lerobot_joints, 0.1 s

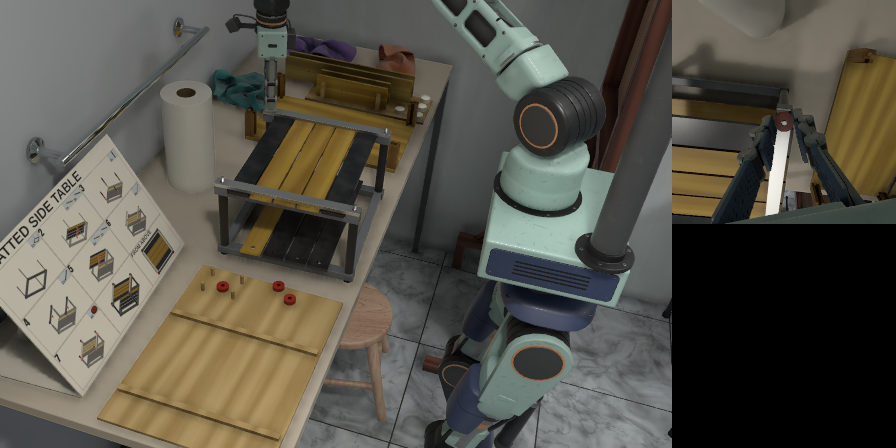R joints 35 60 18 58 -17 64 -41, 614 -294 208, 1 0 -100, 38 -92 0, 23. Torso joints 444. Camera 135 1094 1049, 17 -76 -63, -96 -27 7
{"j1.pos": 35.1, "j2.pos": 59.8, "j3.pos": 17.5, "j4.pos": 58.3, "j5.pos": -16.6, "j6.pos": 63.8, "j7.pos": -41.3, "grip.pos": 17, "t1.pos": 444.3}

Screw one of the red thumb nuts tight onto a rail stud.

{"j1.pos": 32.8, "j2.pos": 59.2, "j3.pos": 12.6, "j4.pos": 58.7, "j5.pos": -12.1, "j6.pos": 63.0, "j7.pos": -17.9, "grip.pos": 13, "t1.pos": 444.4}
